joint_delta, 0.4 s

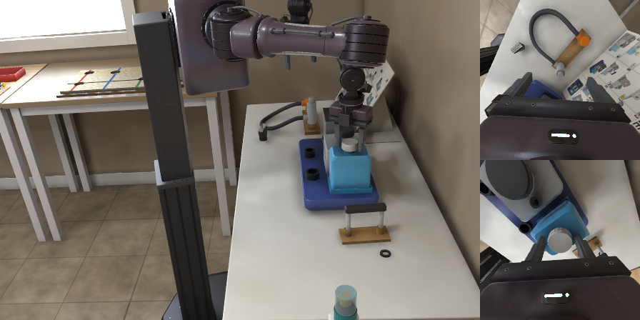R joints 90 41 -110 113 -72 -8 118, 399 -150 185, 0 -1 -100, 69 -73 0, 58. L joints 127 71 -136 110 -75 6 -124, 422 373 268, 1 0 -100, 94 34 1, 110. Torso joints 867. Base. Camera -117 -1350 872, 14 86 -49, 98 -20 -8

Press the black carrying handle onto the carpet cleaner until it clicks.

R598589456568494548596500 L497499499501504498502500 T503 B500500500
